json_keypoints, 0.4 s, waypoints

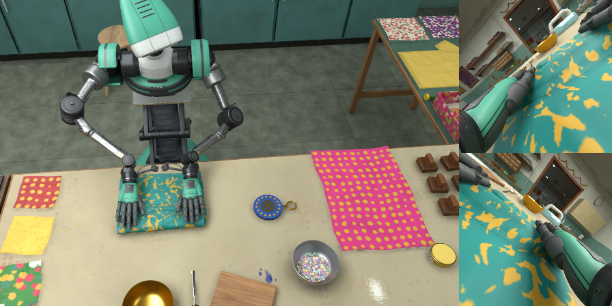R 734 -100 835, 47 0 -88, 88 0 47, 30, tips 55 104 74, 27 144 97, 4 153 102, -18 145 97, -40 122 85. L 731 113 833, 46 0 -89, -89 0 -46, 30, tips 55 -104 74, 27 -143 97, 4 -154 102, -17 -145 97, -40 -123 85. Base. Camera 1689 161 2270, -66 8 -75, 10 100 1
{"right": {"points": [677.6, -99.6, 940.9, 711.6, -99.9, 823.2, 755.6, -99.9, 846.4], "thumb": [55.3, 103.7, 74.3], "index": [26.7, 143.6, 96.6], "middle": [4.3, 153.4, 101.6], "ring": [-17.6, 145.0, 97.3], "little": [-40.1, 122.5, 85.3]}, "left": {"points": [675.7, 113.0, 939.6, 709.3, 113.6, 821.7, 753.5, 113.4, 844.9], "thumb": [55.2, -103.7, 73.9], "index": [27.1, -143.5, 96.8], "middle": [4.1, -153.9, 101.9], "ring": [-17.2, -144.5, 97.1], "little": [-40.0, -122.7, 84.9]}, "base": [0.0, 0.0, 0.000]}

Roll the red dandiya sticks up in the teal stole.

{"right": {"points": [677.6, -99.5, 936.2, 711.4, -99.8, 818.4, 755.7, -99.8, 841.7], "thumb": [55.0, 103.8, 74.4], "index": [26.8, 142.8, 96.1], "middle": [4.4, 153.5, 101.5], "ring": [-17.5, 144.6, 97.4], "little": [-39.9, 122.7, 84.9]}, "left": {"points": [675.8, 113.2, 935.3, 709.4, 113.7, 817.4, 753.8, 113.6, 840.7], "index": [26.4, -142.9, 97.4], "middle": [4.0, -154.0, 101.9], "little": [-39.8, -122.8, 85.2]}, "base": [-0.1, 0.0, 0.000]}
